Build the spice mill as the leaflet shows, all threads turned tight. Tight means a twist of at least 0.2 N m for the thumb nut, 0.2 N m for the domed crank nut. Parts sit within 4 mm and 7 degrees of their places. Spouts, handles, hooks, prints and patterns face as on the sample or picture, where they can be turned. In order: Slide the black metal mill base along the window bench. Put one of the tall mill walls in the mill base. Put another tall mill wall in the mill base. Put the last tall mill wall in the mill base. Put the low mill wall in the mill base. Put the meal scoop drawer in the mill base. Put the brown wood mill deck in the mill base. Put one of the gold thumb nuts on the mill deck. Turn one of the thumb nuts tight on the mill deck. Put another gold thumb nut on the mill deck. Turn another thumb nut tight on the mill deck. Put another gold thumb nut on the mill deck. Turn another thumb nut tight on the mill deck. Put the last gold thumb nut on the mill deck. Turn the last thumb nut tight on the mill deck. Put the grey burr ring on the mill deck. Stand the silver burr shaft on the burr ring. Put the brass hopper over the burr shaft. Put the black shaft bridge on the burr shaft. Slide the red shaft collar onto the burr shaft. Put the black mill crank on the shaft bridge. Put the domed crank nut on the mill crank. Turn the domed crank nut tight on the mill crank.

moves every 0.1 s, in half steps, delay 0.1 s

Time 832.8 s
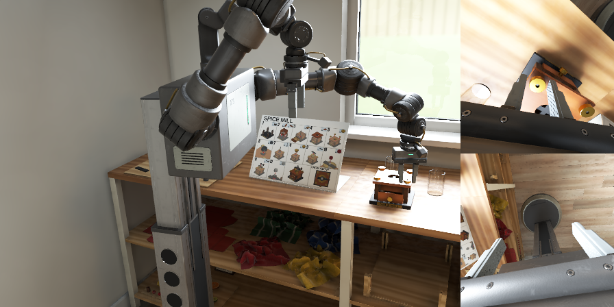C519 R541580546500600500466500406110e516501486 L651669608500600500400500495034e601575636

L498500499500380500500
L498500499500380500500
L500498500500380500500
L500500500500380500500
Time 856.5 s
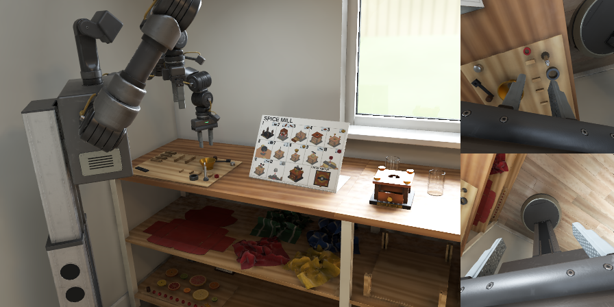C519 R449580597500600500526500403110e463502533 L461652704500600500414500449038e413559732

hold
L480528503500502500516
L455558504500506500500
L430590504500508500500
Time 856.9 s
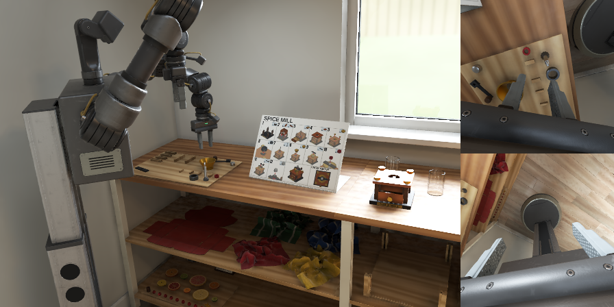C519 R450580596500600500526500403110e463502533 L457658705500600500413500450046e411562734

L424600505500508500500e457576527
L432592503500508500500e458572523
L452566500e468546516
L473536498
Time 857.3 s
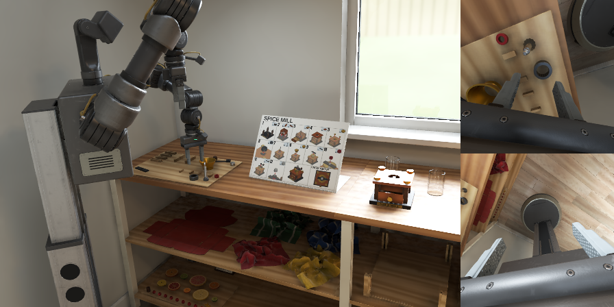C519 R450580597500600500526500403110e463503533 L445675706500600500411500454054e404574738

L490512497500502500500
hold
hold
hold
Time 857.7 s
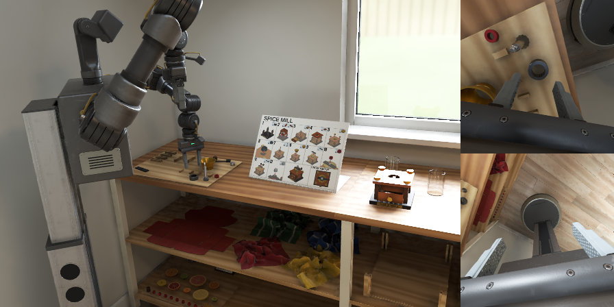C519 R450580597500600500526500403110e463502534 L443676705500600500411500455054e404575738

Re507492504 L501520498
L499540496
L499554496
L499554498
